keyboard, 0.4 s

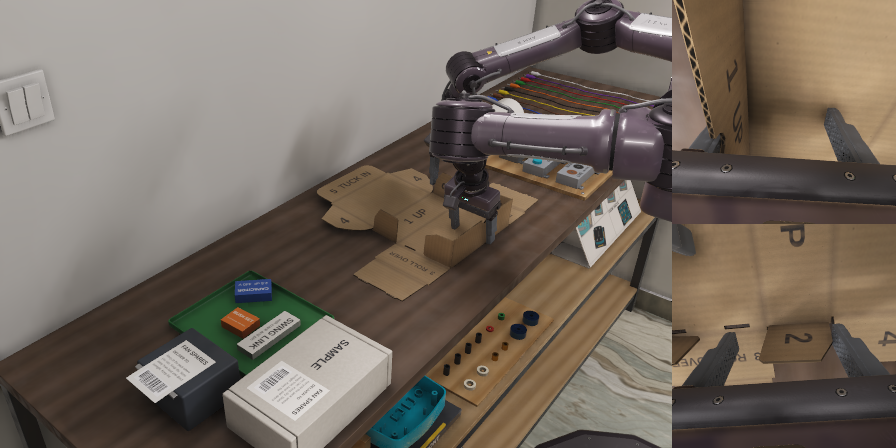R 265 778 1410, -1 100 1, -73 -1 68, 89. L 294 807 1262, 14 98 16, -74 0 67, 79. Base. Camera 823, 0 53 85, 100 1 0

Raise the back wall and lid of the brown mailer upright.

R> d10 r17 s10 x1
